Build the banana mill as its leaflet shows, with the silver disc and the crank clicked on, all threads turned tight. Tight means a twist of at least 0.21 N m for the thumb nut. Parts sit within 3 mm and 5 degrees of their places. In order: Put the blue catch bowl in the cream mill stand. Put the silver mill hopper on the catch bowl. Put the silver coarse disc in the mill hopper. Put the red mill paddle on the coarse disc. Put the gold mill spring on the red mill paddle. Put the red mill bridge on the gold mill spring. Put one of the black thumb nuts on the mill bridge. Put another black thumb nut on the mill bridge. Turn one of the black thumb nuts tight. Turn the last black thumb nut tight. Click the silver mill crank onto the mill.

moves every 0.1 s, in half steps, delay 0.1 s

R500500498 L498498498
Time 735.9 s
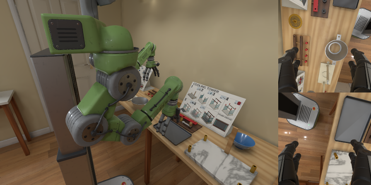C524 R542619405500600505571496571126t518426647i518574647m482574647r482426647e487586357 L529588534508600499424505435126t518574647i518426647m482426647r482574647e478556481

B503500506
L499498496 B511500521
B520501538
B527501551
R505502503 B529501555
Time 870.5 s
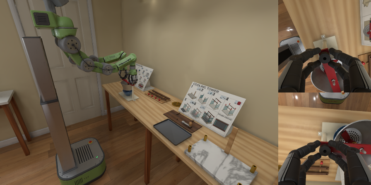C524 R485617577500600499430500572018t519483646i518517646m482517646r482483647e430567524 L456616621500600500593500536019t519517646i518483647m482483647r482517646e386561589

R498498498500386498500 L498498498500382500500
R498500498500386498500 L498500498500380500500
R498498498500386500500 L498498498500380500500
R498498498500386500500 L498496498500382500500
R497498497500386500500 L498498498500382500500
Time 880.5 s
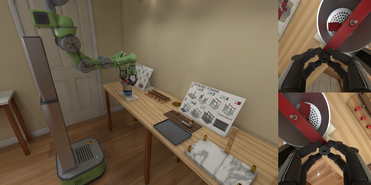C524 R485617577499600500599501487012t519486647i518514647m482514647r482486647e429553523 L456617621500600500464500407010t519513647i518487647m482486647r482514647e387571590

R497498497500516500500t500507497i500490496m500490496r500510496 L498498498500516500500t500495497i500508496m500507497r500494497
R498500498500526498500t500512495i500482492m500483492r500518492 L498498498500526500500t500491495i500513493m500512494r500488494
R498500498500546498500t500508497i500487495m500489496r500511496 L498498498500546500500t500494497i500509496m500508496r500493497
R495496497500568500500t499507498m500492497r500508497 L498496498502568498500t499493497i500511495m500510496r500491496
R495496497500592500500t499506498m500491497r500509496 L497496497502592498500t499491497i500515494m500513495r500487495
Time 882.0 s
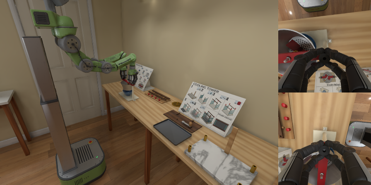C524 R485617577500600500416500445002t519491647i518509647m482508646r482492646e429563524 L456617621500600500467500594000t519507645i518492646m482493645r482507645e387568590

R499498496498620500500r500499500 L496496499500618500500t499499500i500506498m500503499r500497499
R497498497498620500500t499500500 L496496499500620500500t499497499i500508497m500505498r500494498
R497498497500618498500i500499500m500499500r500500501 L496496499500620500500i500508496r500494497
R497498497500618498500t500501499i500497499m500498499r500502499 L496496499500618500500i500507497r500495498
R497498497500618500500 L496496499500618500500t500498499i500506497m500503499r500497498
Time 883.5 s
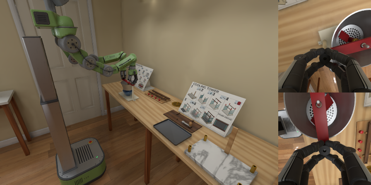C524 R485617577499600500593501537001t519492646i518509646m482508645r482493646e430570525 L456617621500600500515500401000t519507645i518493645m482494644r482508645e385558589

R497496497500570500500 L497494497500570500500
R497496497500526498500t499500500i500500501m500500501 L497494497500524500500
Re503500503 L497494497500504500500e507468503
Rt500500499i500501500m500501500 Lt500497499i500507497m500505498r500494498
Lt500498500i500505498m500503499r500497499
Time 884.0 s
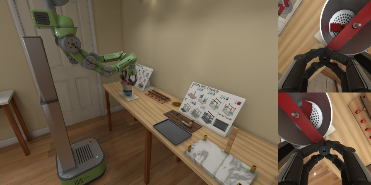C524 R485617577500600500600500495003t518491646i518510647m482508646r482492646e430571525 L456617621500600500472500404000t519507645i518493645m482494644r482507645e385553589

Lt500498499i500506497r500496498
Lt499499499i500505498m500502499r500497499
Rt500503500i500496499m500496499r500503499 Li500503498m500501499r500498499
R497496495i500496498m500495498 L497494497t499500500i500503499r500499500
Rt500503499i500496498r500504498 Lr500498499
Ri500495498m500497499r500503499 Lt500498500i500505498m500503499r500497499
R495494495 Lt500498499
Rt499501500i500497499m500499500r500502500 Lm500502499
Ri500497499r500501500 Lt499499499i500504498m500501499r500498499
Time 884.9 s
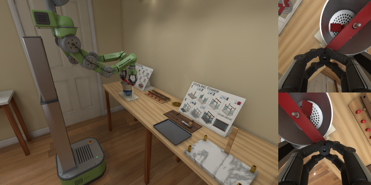C524 R485617577500600500600500495002t519492646i518510646m482508646r482493646e430572525 L456617621500600500473500404000t519508645i518492646m482493645r482508645e385552589

R497496497 Lt499500500i500503499m500501500r500499499
Ri500497499
hold
L497494497
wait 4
Rt500501500m500499500 Lm500501499
R497496495500496500500t500498500i500500499m500502500r500498500 L497494497500496500500t500502500i500500499m500498500r500501500
R497496495500492500500t500494500i500504500m500506500r500493500 L497494497500492500500t500506501i500495500m500493501r500506501
R497496495500482500500t499492500i500507500m500509500r500491500 L495494497500482500500t500508501i500491500m500491501r500508501
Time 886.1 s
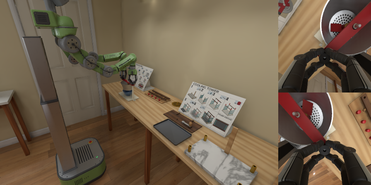C524 R485617577500600500600500497004t519491646i518510647m482509646r482492646e430571525 L456617621500600500475499403001t519509645i518492646m482492645r482509645e385552589

R497496495500452500500t499493500i500507500r500491500 L495496497502452500500t500508501i500491501m500491501r500508501
R497498497500422500500i500506500r500495501 L497500497502422500500m500494501r500505501
R498498498500400500500t500499500i500504500 L497500497500400500500t500502500m500498500
R498498498500386500500i500501500 L498498498500388500500i500499500
R498498498500382500500i500499500 L498500500500382500500t500499500
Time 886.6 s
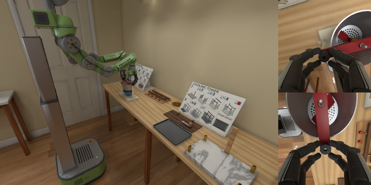C524 R485616576500600500581500558019t518483646i518518647m482517646r482482647e430571525 L456616621500600500538500407019t519518647i518483647m482483646r482517647e385555589

R498498498500382500500 L498500498500382500500i500501500
R498498498500382500500 L498498498500382500500
R498498498500382500500 L496498499500382500500
R498498498498380500500 L498498498500382500500
R498498498500382500500 L498498498500382500500
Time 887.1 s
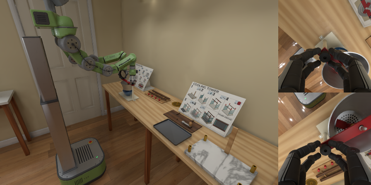C524 R485617577500600500484500599018t518483646i518517647m482517646r482482647e430569524 L456617621500600500600500493017t519517647i518483647m482483646r482517647e386560589

R498498498500382500500 L498498498500382500500
R497498497500382500500 L498498498500382500500
R498496498500382500500 L498498498500382500500
R498498498500380500500 L498498498500382500500
R498498498500380500500 L498498498500380500500
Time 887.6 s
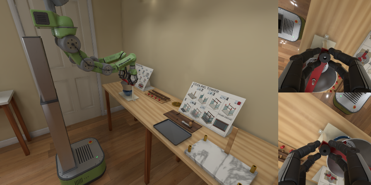C524 R485616577500600500404500529018t518483646i518517647m482517646r482482647e429567524 L456617621500600500551500586017t519517647i518483647m482483646r482517647e386564589

R498498498500382500500 L498498498500382500500
R498498498500382500500 L498500498500382500500
R497498497500382500500 L498498498500382500500
R498498498502382498500 L498498498500382500500
R498498498502382500500 L498498498500382500500
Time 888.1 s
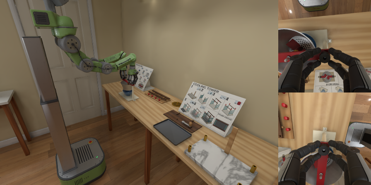C524 R485616577500600500431500427018t518483646i518517647m482517646r482482647e429565524 L456616621500600500445500584017t519517647i518483647m482483646r482517647e386567590

R498498498500382500500 L497498497500382500500
R500496498500382500500 L498498498500382500500
R498498498500380500500 L498498498500380500500
R497498497500382500500 L498496500500382500500
R497500497500382500500 L498498498500382500500
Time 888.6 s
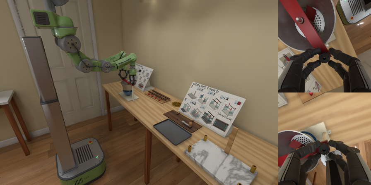C524 R485616577500600500535500406018t518483646i518517647m482517646r482482647e429561523 L456616621500600500401500488017t519517647i518483647m482483646r482517647e387569590

R498498498500382500500 L498498498500382500500
R498498498500380500500 L498498498500382500500
R498498498500388500500 L496498499500390500500
R498498498502430500500 L498498498500430498500
L498500498500474500500
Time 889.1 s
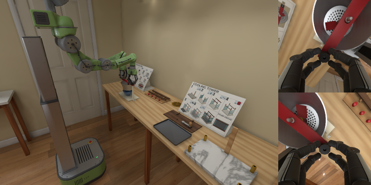C524 R485616577499600500599501483018t518483646i518517647m482517646r482482647e428557523 L456616621500600500460500408017t519517647i518483647m482483646r482517647e387571590

R500498498500496500500
R500498498
hold
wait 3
R498500498
hold
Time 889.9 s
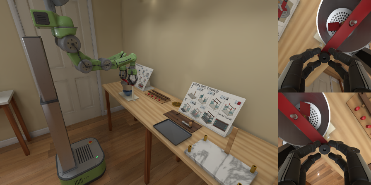C524 R485616577499600500599501488018t518483646i518517647m482517646r482482647e429556523 L456617621499600500464500407017t519517647i518483647m482483646r482517647e388571590

hold
hold
R498498498500502500500t500505500i500495500m500496500r500506500 Lt500495500i500505500m500504501r500495500
L498500498500502498500
R498498498500506500500t500505500i500495500m500496500r500506499 L498500498500506498500t500495500i500505500m500504500r500495500
R498498498500508500500t500504500i500499500m500495500r500504499 L496498501502508500500t500499499i500502499r500498499
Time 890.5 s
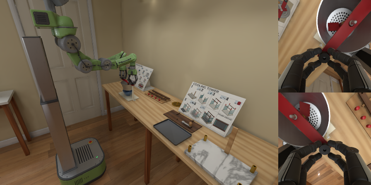C524 R485617577499600500599501487012t518486647i518515647m482515646r482486647e429556523 L457617621500600500463500407011t519513647i518486647m482485647r482514647e387571590

R498498498500516500500t500505498i500491497m500493498r500508497 L496496499502516500500t500494497i500510496m500510496r500490496
R498498498500526500500t500511494i500481491m500484492r500517492 L498498498500526500500t500489495i500516493m500517493r500484493
R498498498500546500500t500509495i500484493m500488494r500514494 L498498498500546500500t499491497i500512495m500512495r500488495
R498496498500566500500t500511495i500484493m500489495r500512495 L498496498500566500500t499491496i500514494m500514494r500487494
R497496497500588498500t500512495i500484493m500487494r500513494 L497496497500588500500t499492497i500513494m500512494r500487494
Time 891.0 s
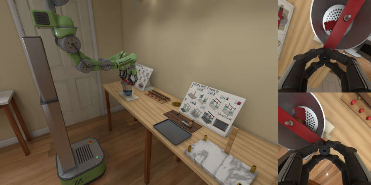C524 R485617577499600500594501465004t518490645i518510646m482507644r482495644e429557523 L456617621500600500443500418000t519507644i518493645m482493644r482507645e387571590

R498496498500602498500i500483492 L497496497500602500500t499493497m500511495r500488495
R498496498500610500500i500483492m500486493r500514493 L495496497500608500500i500512494m500510495
R497496497500612500500t500513495i500482492m500485493r500515493 L498496498500610500500r500489495
R497496497500612498500t500513494i500481491m500484492r500515492 L498496498500610500500t500495497
R497496497500610498500m500485493 L496496499500610500500t500495498i500510495m500509496r500491496
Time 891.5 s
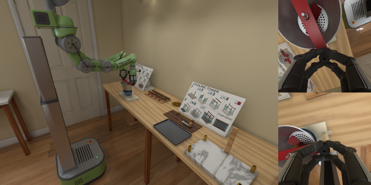C524 R485617577499600500527500404003t519490646i518509646m482507644r482495644e429561523 L456617621500600500400500496000t519506644i518493645m482494644r482507645e387570590

R499496496500610500500t499511495i500484493m500487494r500513494 L496496499500610500500t500496498i500509496m500507497r500492496
R499496496500610500500t499510496i500486494m500489495r500511495 L498496498500610500500i500508496
R499496496500612498500t499509496i501488495m500491496r500509496 L497496497500610500500t499497499m500506497r500493497
R499496496500612498500t499508496i501489495m500492496r500508496 L495496497502610500500t499498499i500508497r500494497
R499496496500610500500t500507497i501491496m500494497r500507497 L496496499500610500500e500482500
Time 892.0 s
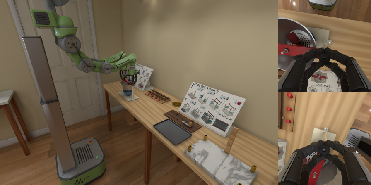C524 R485617577500600500431500428003t519490646i518509646m482507645r482495645e429565524 L456617621500600500445500584000t519506644i518492645m482493645r482507645e387568590

R499496494500610500500t500506497i501492496r500505497 L498496498500610500500i500507497m500505498
R499496494500612500500i501492497m500495498r500505498 L496496499500610500500r500494498
R499496494500612500500i501492497 L496496499500610500500
R499496494500610500500t499507497i501491496m500494497r500506497 L496496499500610500500
R497496495500612500500i501490496m500493497 L496496499502610498500
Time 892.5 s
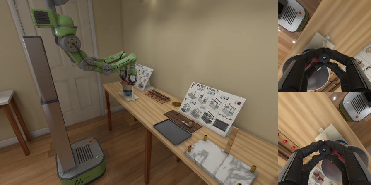C524 R485617577500600500403500523004t519490646i518510646m482508645r482495645e429567524 L457617621499600500543501590000t519506645i518492645m482493645r482507645e386564590

R497496495500612500500i501490495 L496496499502610498500
R497496495500610500500i501490495m500493497 L496496499500610500500t499498499i500506497m500505498r500495497
R497496495500610500500i501490495 L498496498500610500500
R495496495500610500500 L496496499500608500500
R495496495500612500500 L496496499500610500500i500507497
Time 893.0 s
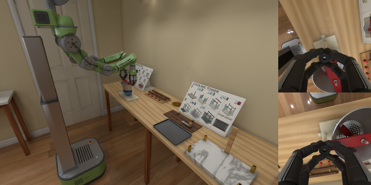C524 R485617577500600500470500595004t518490646i518511646m482508645r482496644e429569525 L457617621500600500600500509000t519507645i518492645m482493645r482507645e386562589

R495496495500612500500t500507497i501489496m500492497r500507497e505502503 L498496498500610500500t500497499i500508497m500506497r500493497e502474502
R495496495500612500500i501488495 L498496498500610498500t500496498i500509496m500507496r500492496
R495496497500610500500 L498494498500610498500
R495496497500610500500i501489495r500506497 L498496498500610500500m500507497r500492497
R495496497500612500500t499506498i501489496m500493497 L498496498500610500500
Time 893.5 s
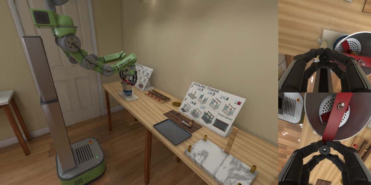C524 R485617577500600500567500574004t519491646i518511646m482508645r482496644e430570525 L456617621500600500559500419000t519507645i518493645m482494644r482508645e385557589

R495496497500612500500i501490496r500505498 L498494498500610498500
R495494497502602500500t499505498i501490496r500504498 L497494497500602498500t499496498i500509496r500491496
R497494497502564500500i501491496m500494497 L497496497500564500500
R497496497500524500500t500504498i501493497m500496498r500503499e507502503 L497496497500524500500r500492496
Rt500503498i502495498m500498499r500501499 Lt499498499i500507497m500505498r500494497e507494503
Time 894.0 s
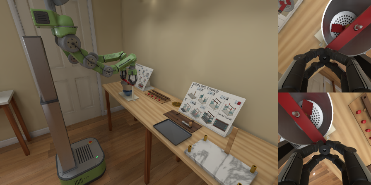C524 R485617577500600500600500494005t519490646i518511646m482508645r482496645e430571524 L456617621500600500475500403000t519507644i518493645m482494644r482507645e385553589

Rt499502499i502496499m500499500r500499500 Li500505498m500503499r500495498
Rt499503498i502495498m500498499r500501499
Rt499505498i502494497m500496498r500503498 Lt500498499r500496498
Ri502493497m500495498r500504498
Rt500506498i502491497m500494498r500505498 L497494497
Rt500507497i502491496m500493497
Ri502491496
Rt499506498i502491497m500494498
Ri502492497m500495498r500504498
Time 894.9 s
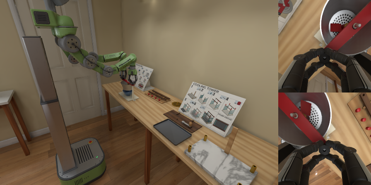C524 R485617577500600500600500492005t519490646i518511646m482508645r482495645e430571525 L456617621500600500473500404000t519507645i518492645m482493645r482508645e385553589

Rt499505498i502492497 Li500506497m500504498r500495498
Rt500503499i501496498m500497499r500502499 Lt499499500i500505498m500503498r500496498
Rt500500499i500500499m500499500r500501500 L497494497500498500500t499503501i500499500m500498500r500501500
R495496497500494500500t500499500i500501500m500501500r500499500 L497494497500494500500t499508501i500493501m500492501r500507501
R497496497500488500500t500498500i500501500m500502500r500498500 L497494497502490500500t499509502i500491502m500491502r500509502
R498496498500468500500t500498500i500502500m500503500r500497500 L497496497502468500500t500509502i500491502m500491502r500509502
R498496498500436500500t500497500i500502500m500503500r500496500 L496498499500436500500t500505501i500495501m500493502
R498498498500410500500t500496500i500503499m500503500r500495500 L496500499500410500500t500501500i500498500m500496501r500502500
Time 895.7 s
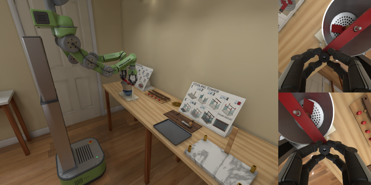C524 R485617577500600500600500504010t519488646i518514647m482510645r482493645e430571525 L456616621500600500485500401015t518516647i518485647m482485646r482515646e385553589

R498498498500396500500i500502499 L498500500500396500500m500499500
R497498497500390500500r500497500 L498500498500390500500m500501500
R497498497500386500500i500501500m500501500r500497500 L498498498500386500500
R498498498500386500500m500502501r500496501 L497500497500386500500
R498498498500386500500m500503501r500496501 L498498498500386500500
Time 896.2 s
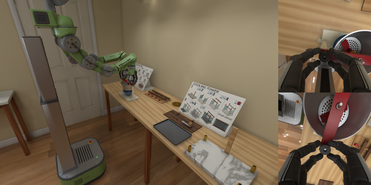C524 R485617577500600500554500584017t519484646i518517646m482513645r482488645e430570525 L456617621500600500572500431018t518517647i518483647m482482647r482517647e385558589

R498498498500386500500m500503501 L496498499500386500500m500501499
R498498498500386500500r500498501 L498498498500388500500
R498498498500386500500 L498498498500386500500
R497498497500386500500e502498502 L498498498500386500500
R498498498500386500500m500501500r500499500 L498500498500386500500
